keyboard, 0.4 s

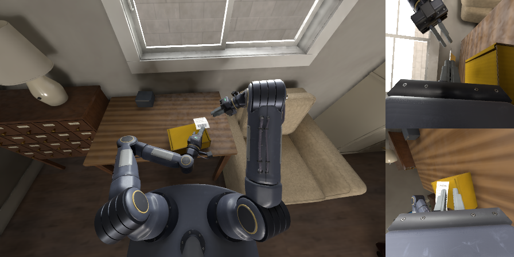R 127 583 522, -77 64 1, 64 77 -4, 14. L 55 589 413, 38 7 92, 2 100 -9, 0. Base. Head 0 54. Camera 1504, 0 82 58, 100 0 0

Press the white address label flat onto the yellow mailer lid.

R> a2 r2 s3 L> a2 r1 s3 B -46 20 5.7
